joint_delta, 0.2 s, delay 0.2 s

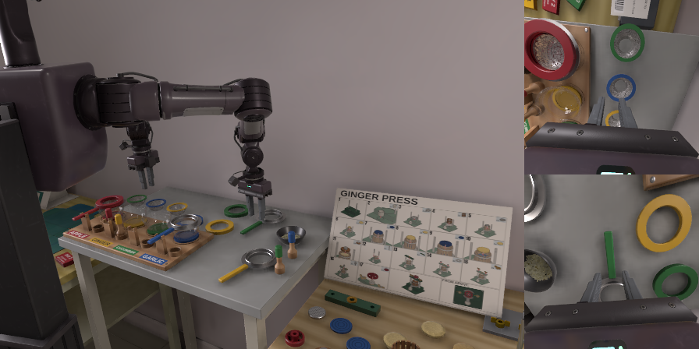R joints 83 62 -112 85 -61 -1 -41, 466 -401 49, 0 0 -100, 43 90 0, 37. L joints 94 8 -117 72 -65 11 48, 536 34 114, 0 0 -100, 95 -30 0, 24. Torso joints 915. Base. Camera -748 -776 636, 91 26 -33, 25 -97 -7

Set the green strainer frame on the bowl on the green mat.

R496498500498504499500500 L500499500499500501499500 B500500500
